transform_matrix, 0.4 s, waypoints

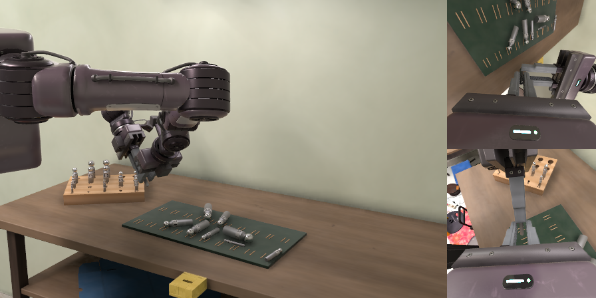R 459 53 145, 0 71 -71, 100 0 -1, 18. L 460 77 156, -1 -70 -71, 0 -71 70, 8. Base. Camera -215 -1150 586, 60 76 -25, 79 -61 2
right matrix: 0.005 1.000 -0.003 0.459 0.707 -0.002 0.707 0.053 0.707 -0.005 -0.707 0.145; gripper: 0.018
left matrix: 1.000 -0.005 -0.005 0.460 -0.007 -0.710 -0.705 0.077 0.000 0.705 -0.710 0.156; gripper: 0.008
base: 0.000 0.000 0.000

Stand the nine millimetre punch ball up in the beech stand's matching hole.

right matrix: 0.027 0.999 0.018 0.469 0.718 -0.032 0.695 0.040 0.695 -0.006 -0.719 0.154
left matrix: 1.000 -0.004 -0.007 0.463 -0.007 -0.750 -0.662 0.106 -0.002 0.662 -0.750 0.168; gripper: 0.000
